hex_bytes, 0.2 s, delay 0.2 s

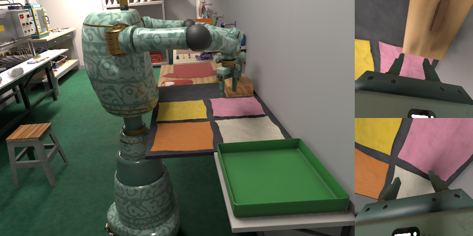R 208 452 1244, -1 100 -1, 78 1 63, 73. L 284 452 1504, 0 100 0, 100 0 1, 50. Base. Camera 583, -3 42 91, 100 7 0

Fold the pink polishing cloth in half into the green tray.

7E98C485D7FC7F99A771F72C7B887A8008008008C8800800800
